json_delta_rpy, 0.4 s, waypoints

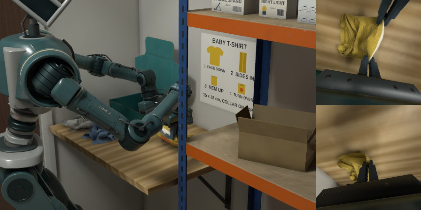R 514 -61 64, -2 30 -95, -94 -33 -8, 6. L 484 45 63, 16 -18 -97, -92 -37 -9, 7. Base. Camera -91 -1658 754, 30 90 -31, 95 -32 -1

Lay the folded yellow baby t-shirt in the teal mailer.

{"right": {"position": {"x": 0.0, "y": -0.1, "z": 32.8}, "grip": 0.03}, "left": {"position": {"x": 0.0, "y": 0.1, "z": 32.0}, "grip": 0.04}}
